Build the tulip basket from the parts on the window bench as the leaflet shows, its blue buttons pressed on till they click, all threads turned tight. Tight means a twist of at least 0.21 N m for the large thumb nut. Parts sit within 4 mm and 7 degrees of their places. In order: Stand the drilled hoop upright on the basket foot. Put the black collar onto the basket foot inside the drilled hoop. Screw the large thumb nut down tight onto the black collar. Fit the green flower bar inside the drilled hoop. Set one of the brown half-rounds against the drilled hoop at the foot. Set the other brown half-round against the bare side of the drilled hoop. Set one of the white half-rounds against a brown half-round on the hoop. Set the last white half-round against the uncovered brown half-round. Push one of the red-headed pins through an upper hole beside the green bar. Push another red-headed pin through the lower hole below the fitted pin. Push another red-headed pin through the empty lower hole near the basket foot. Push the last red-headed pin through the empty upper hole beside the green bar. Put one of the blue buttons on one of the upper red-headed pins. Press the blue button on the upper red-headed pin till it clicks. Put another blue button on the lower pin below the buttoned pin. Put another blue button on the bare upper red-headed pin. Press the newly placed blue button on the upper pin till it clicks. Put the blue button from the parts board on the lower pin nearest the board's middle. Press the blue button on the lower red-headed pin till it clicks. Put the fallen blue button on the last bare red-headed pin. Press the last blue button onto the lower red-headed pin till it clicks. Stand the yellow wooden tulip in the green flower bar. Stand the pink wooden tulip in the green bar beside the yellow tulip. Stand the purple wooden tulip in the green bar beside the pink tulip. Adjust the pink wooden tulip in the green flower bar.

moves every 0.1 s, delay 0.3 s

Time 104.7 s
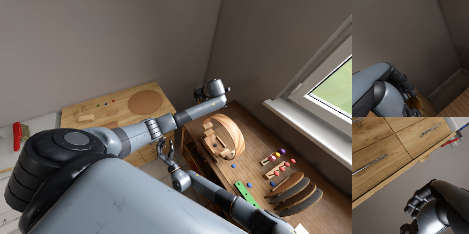C554 R476654321496477597401514500020t517528624i525565625m506565624r486566621e571614246 L518628391501600506551505414020t516474623i525437625m506437625r486458557e464598305 E518553

E407506
E442504
hold
hold
hold
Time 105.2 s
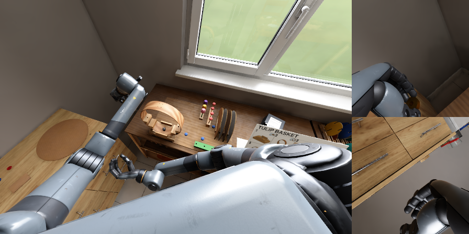C556 R425654284436477573423514438020t517528624i525565625m506565624r486566621e546613286 L415627365497600505594505465020t516474623i525437625m506437625r486458557e426597265 E479556

hold
hold
hold
R499509514496501499500
R501518527491502498500
R517523529487503500500
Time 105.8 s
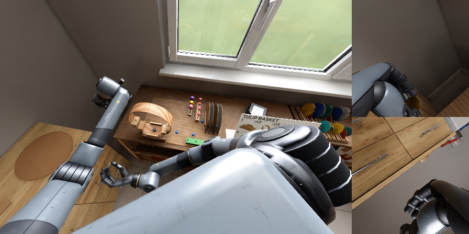C556 R422654279432477569427514433020t517528624i525565625m506565624r486566621e543613288 L406627359497600505596505471020t516474623i525437625m506437625r486458557e424597260 E475556

R536525523484503501500 L501500500t503492499
R551519511483503503500 L504502497500502500500
R558510499484503505500 L508504494500504500500
R560503494485503506500 L512508489501506500500
R559497493485503506500 L516511484502508499500
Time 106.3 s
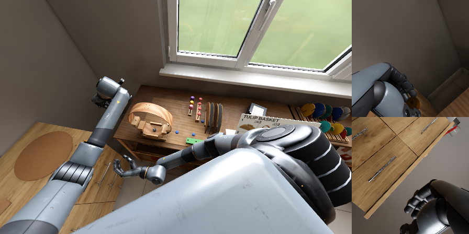C556 R436665291435495576424497435020t517528624i525565625m506565624r486566621e551612293 L407627359497600505595504470020t517474624i525437625m506437625r486458557e425598259 E475556

R558492494484502506500 L517515477502510499500t500492498
R558489496483502505500 L518516472503512499500
R558483500482503505500 L519516469504512499500
R557477503481503504500 L521515468506512500500t501491498m500504499e493515453
R552470510479503502500 L524516470507513500500t501490497i500506498m500504498r500500499
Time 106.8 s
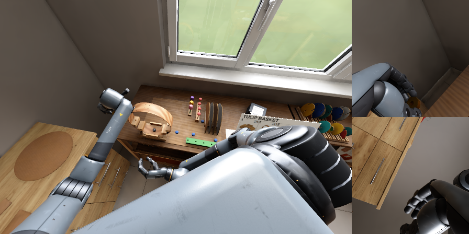C556 R468664289438514578423471444020t517528624i525565625m506565624r486566621e576605296 L415634349499600509589505455020t517474624i525437625m506437625r486458557e423606245 E475556

R545464519477503500500 L527518473506514501500t501489497m500505498
R534458528475502497500 L530520479506514501500
R523454535475501494500 L532521486505515501500t501492499i500504499m500503499
R509453541476500491500 L533522493504516502500
R497454544477500489500 L534522499503517502500e497500493
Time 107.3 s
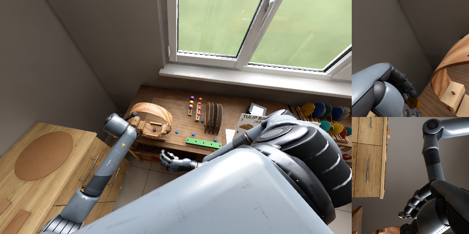C556 R494648297443545568420451465020t517528624i525565625m506565624r486566621e600579304 L429643335501598521575513435020t516474623i525438625m506437625r486458556e421613222 E475556

R487456545478499488500 L533523505501517502500t501491498i500505499e497499503
R481459544480498487500 L531521510500517502500t501490497m500504498e499499511
R478466540483498487500 L527519514499516501500t502489497i500506498e500498516
R478472535486499487500e490493511 L522516516498514501500m500505498e499498509
R475474534487498487500 L520516518497513502500e502497523
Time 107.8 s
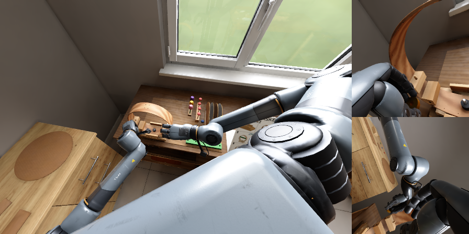C556 R492625319457580541410459485020t517528624i525565625m506565624r486566621e606544310 L447655335504597524550519416020t516474624i525437625m506437625r486458556e421613220 E475556

R470474537486496485500 L522518522496514502500t501489498e502495530
R463475540485496484500 L520519524496514502500e504493533
R458480540486495483500 L516521524496513501500
R461490534488495484500 L511520520496510501500
R469504523492496487500 L507518514497507501500
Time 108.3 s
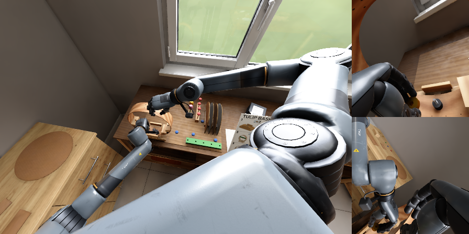C556 R477611339480597514402482488020t517528624i525565625m506565624r486566621e592544322 L459665346505598517525515404020t516474624i525438625m506437625r486458556e422611234 E475556

R481511513496498491500 L505513508499505500500
R493508505499499496500 L503506503500502500500
Lt501490498i500505499m500503499
Lt501492498i500504499
hold
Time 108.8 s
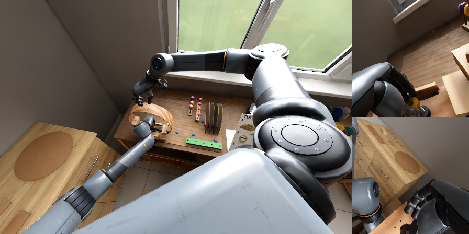C556 R464612350500600500401500483020t517528624i525565625m506565624r486566621e570548333 L464674352506599511513511401020t516474624i525438625m506437625r486458556e426609243 E475556

hold
hold
hold
hold
hold
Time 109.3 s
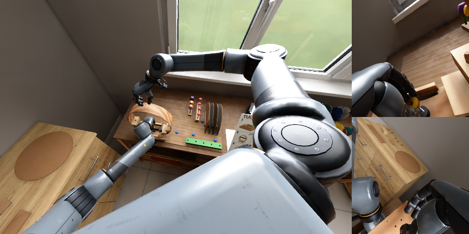C556 R464612350500600500401500483020t517528624i525565625m506565624r486566621e570548333 L464674352506599512513511401020t516474624i525437625m506437625r486458556e426609243 E475556

R502508500 L500501500
R503517500 L500503501499500500500
R502518500 L501504501
R501513500 L501504500
R500511500 L501504500
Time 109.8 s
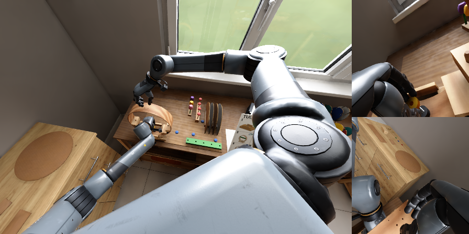C556 R465616350500600500401500483020t517528624i525565625m506565624r486566621e570550333 L463675353506599511513510401020t516474624i525437625m506437625r486458556e426609243 E475556

R500510499 L500503500499500499500
R501509499 L500502500
Ri500502501
hold
Rt500500499i500503501
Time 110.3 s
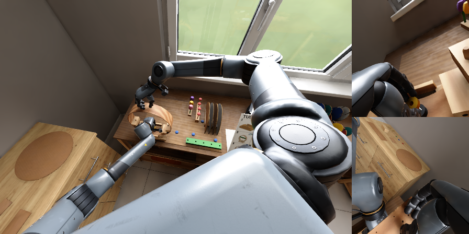C556 R465619350499600500401499483019t517528624i525563624m506564624r486566621e569552334 L464677353506599510513509401020t516474624i525437625m506437625r486458556e427609245 E475556

R502509500m500501501
Ri500504502m500502501
hold
Ri500505502
hold
R502509500500500498500
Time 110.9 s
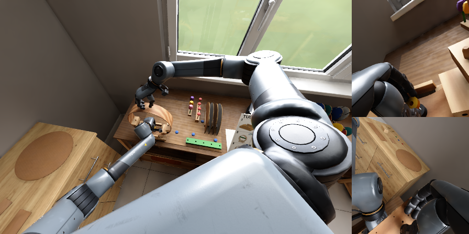C556 R465619350498600500401498483019t517528623i525563625m506565625r486566621e569552333 L464677353506599510513509401020t516474624i525437625m506437625r486458556e427609245 E475556

Ri501506501
L499500502
hold
Ri501506501
L499501501
hold
Ri501506502m500500501 L500501501500500501500
L500503501
Ri501507502 L500504501500500501500
Rm500499501 L500503501
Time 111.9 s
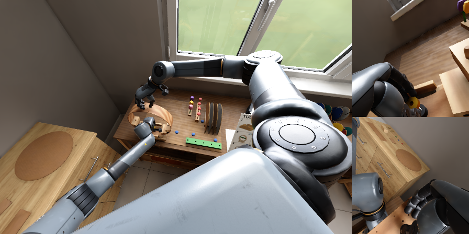C556 R465619350498600500401498484020t517528623i525564624m506566624r486566621e569552333 L463677353506599510513509401020t516474624i525437625m506437625r486458556e427609245 E475556

Lt501491498i500505499
Rm500499500 L499503501500500500500t501490498m500504499
Rm500499500 L498504501t501489497i500506498
hold
L498504500
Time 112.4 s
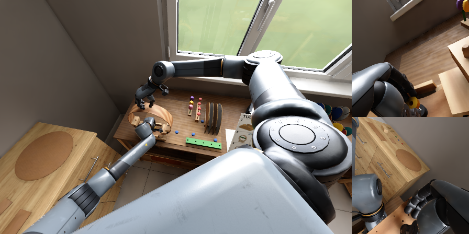C556 R465619350498600500401498484020t517528623i525564625m506566625r486566621e569552334 L464677354505599510513510401020t516474623i525437625m506437625r486458556e428609245 E475556

Ri501507502 Lt501490498
L498504499
Rm500498500 L499504499
Rm500499500 L499505500
L499506501
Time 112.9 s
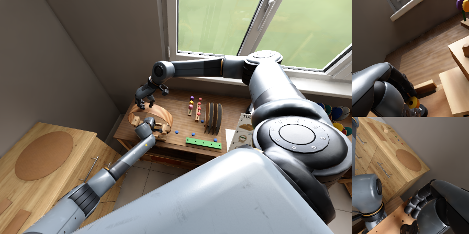C556 R465619350498600500401498484020t517528623i525565625m506566625r486566621e569552334 L463677354505599511513510401020t516473623i525437625m506437625r486458556e428609245 E475556

Rm500501500
hold
Ri500505501
hold
Ri500504500
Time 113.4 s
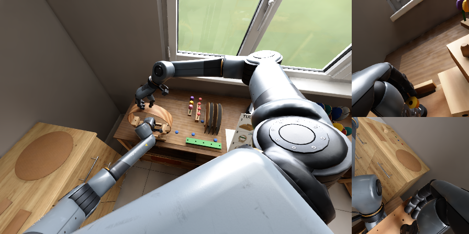C556 R465619350498600500401498484021t517528623i525566625m506565625r486566621e569552334 L463678354505599511513510401020t516473623i525437624m506437625r486458556e428609245 E475556

hold
hold
Ri500503501
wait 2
Ri500503501 L498503500
L498502500
Ri500503501 Lm500505498
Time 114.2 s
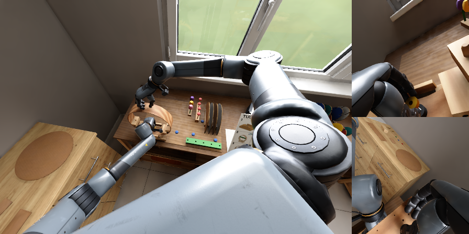C556 R465619350498600500401498484020t517528623i525566624m506564624r486566621e569552334 L464678354505599511513510401020t516473623i525437624m506437625r486458556e428609245 E475556

Rm500502500
hold
hold
Ri500503502m500500501
hold
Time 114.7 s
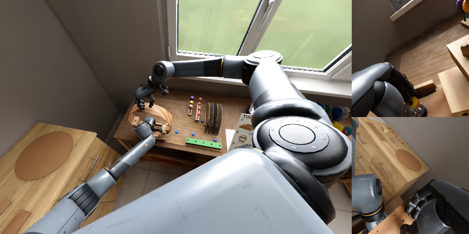C556 R465619350498600500401498484020t517528623i525565624m506565624r486566621e569552333 L463677353505599511513510401020t516474623i525437624m506437625r486458556e428609245 E475556

Rm500499500
hold
L499502500500500500500
L500502500502500501500
Ri500505501 L500503500
L500504500501500500500
hold
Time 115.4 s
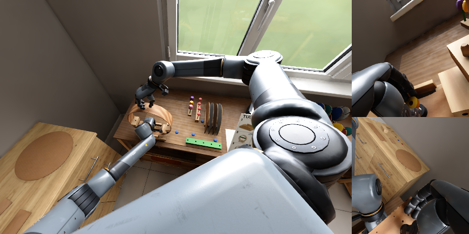C556 R465619350498600500401498484019t517528623i525564625m506565624r486566621e569552333 L464677353504599512513511401020t516474623i525437624m506437625r486458556e428609244 E475556

L498504501
hold
L498504500
Ri500505500 L498504499
L498505498
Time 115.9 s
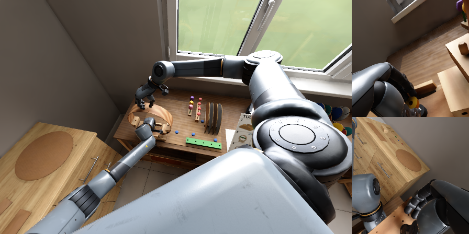C556 R465619350498600500401498484020t517528623i525564625m506565624r486566621e569552334 L463678354504599513513513402020t516474623i525438624m506437625r486458556e428610244 E475556

L499505499
L500505499
hold
Ri500505502m500501501 L500505500
L499506501
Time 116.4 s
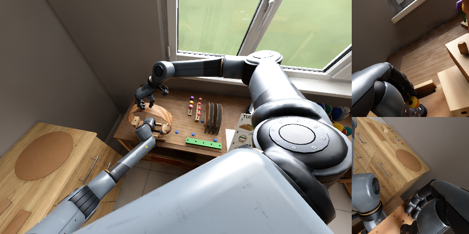C556 R465619350499600500401499484020t517528623i525565624m506565624r486566621e569552333 L464678353504599514513513402020t516473623i525437624m506437625r486458556e428610243 E475556

hold
L498506500
hold
hold
hold
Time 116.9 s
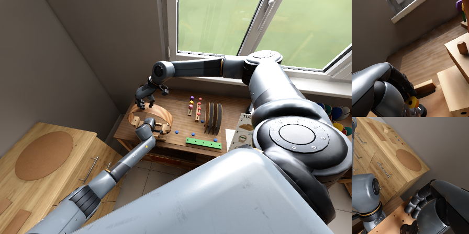C556 R465619350498600500401499484020t517528623i525565624m506565625r486566621e569552334 L464678353504599514513513402019t516473623i525437624m506437625r486458556e428610244 E475556

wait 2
L498504500
L498502500
L499502500
hold
Ri500504502
hold
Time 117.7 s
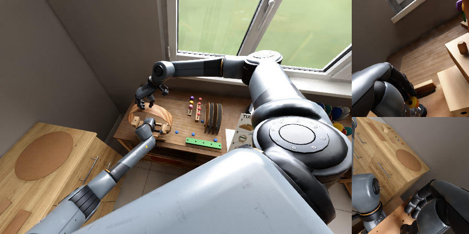C556 R465619350498600500401498484020t517528623i525565624m506565625r486566621e569552333 L464678353504599513513513402019t517473623i525438624m506437625r486458556e428610243 E475556

hold
hold
L499502500500500501500
L499502500501500502500
Ri500505501 L499503501
L499504501
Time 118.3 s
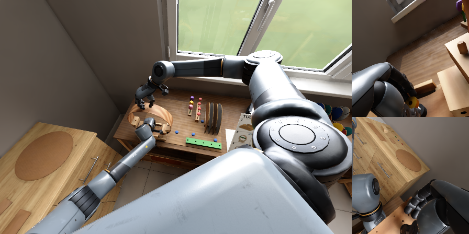C556 R465619350498600500401498484020t517528623i525565625m506565625r486566621e569552333 L464678353504599513513513402019t516473623i525438624m506437625r486458556e428610243 E475556

L499504500
hold
Ri500505501 L499504500
L500504500
Rm500499499 L500505500
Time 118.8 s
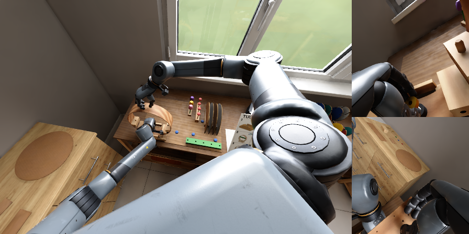C556 R465619350498600500401498484020t517528623i525565625m506565625r486566621e569552334 L464678353502599515512514402019t516473623i525438624m506437625r486458556e429610243 E475556

hold
Ri500505501 L499506500
hold
Ri500505500 L499506500
hold
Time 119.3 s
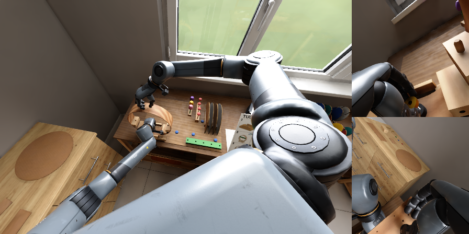C556 R465619350498600500401498484020t517528623i525565625m506564624r486566621e569552334 L464678353502599515512514402019t516473623i525438624m506436625r486458556e429610243 E475556

Rm500501501
hold
Ri500504502
hold
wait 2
L499504500i500504499m500506498
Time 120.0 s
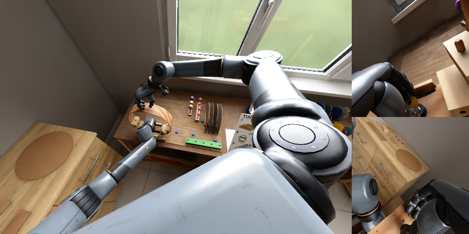C556 R465619350498600500401499484020t517528623i525566624m506565624r486566621e569552334 L464678353502599515512514402019t516473623i525438624m506436625r486458556e429610243 E475556

L499502500
L499502500
Lt500492498
Lt500493499i500503500m500505499
Rm500501500
Lm500505498
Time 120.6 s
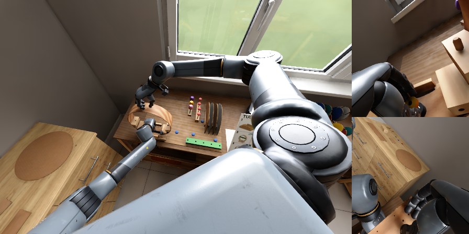C556 R465619350498600500401498484020t517528623i525565625m506565625r486566621e569552333 L464678353502599514513514402019t516473623i525438624m506437625r486458556e429610243 E475556

Ri500503502 Li500503499r500500501
hold
Ri500504501
hold
L500499502500500501500
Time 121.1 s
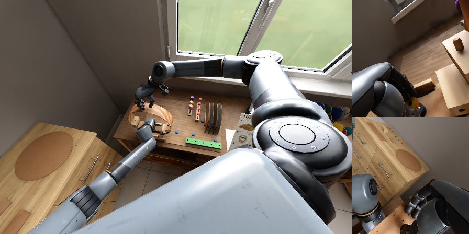C556 R465619350498600500401498484020t517528623i525565625m506566625r486566621e569552333 L464678353502599514513514402020t516474624i525438625m506437625r486458557e429610243 E475556

L500497502501500501500
L499498502
Le497499502
L499502501
L499502500
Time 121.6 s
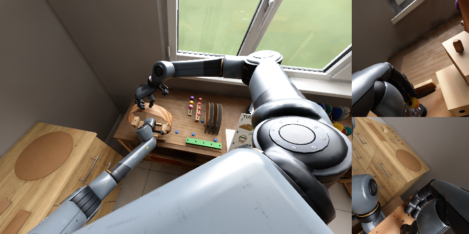C556 R465619350498600500401498484020t517528623i525565625m506566625r486566621e569552333 L464677353501599515512515402020t516474624i525438625m506437625r486458557e429610243 E475556

Ri500505501 L500502499
L501502499
Rm500499500
L501502501
L501501502
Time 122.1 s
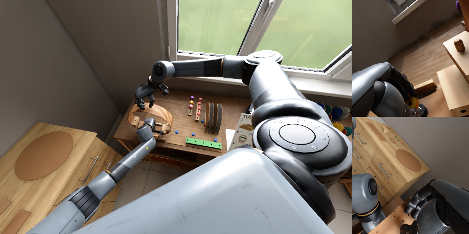C556 R465619350498600500401498484020t517528623i525565624m506566624r486566621e569552333 L464678353501599515512515402020t516474624i525438625m506437625r486458557e428610243 E475556

L501500502
L501501503
L500501503
Ri500506502 L499500503
L498501503t501490498
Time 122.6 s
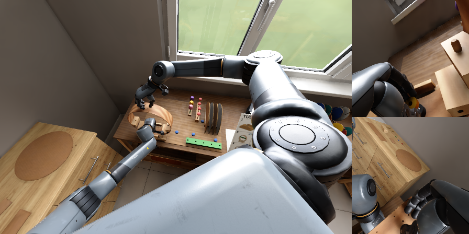C556 R465619350498600500401498484020t517528623i525565624m506565624r486566621e569552333 L464678353501599515513515402020t516474624i525438625m506437625r486458557e429610243 E475556

L498501502t502489497r500500499
L498501502t502488497i500503499
L498502501m500505498
L499502501
Ri500504501
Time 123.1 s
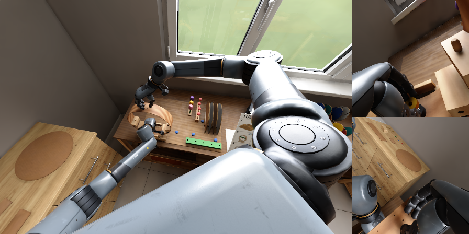C556 R465619350498600500401498484020t517528623i525566625m506565624r486566621e569552334 L464678353501599515512515402020t516474624i525439624m506437624r486458557e429610244 E475556

Lt500492499i500502500m500503499
hold
Lt500490498m500504499
Ri500503501 Lt500491498
hold
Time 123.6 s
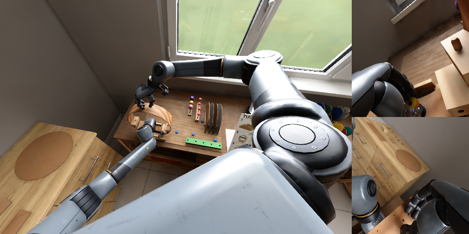C556 R465619350498600500401498484020t517528623i525566625m506565624r486566621e569552333 L464678353501599515512515402020t516474624i525438625m506437625r486458556e429610244 E475556

Lt501489497i500503499m500505498
Lt501488497
L499502501
L499504501t501489498
L499507502
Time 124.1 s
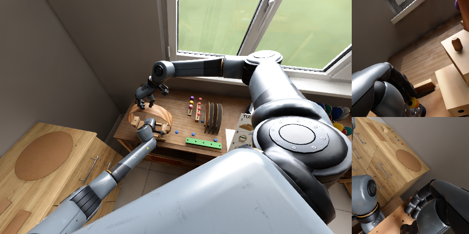C556 R465619350498600500401498484020t517528623i525565625m506565624r486566621e569552333 L464678353501599515512515402019t516474624i525438625m506437625r486458556e429610243 E475556

L499506502500504500500t501492498i500502499m500504498
L499504501500508501500
L498502501500513500500t501490497
L498502502500517500500t500489497i500503499m500505498
L498501502500520500500i500504499
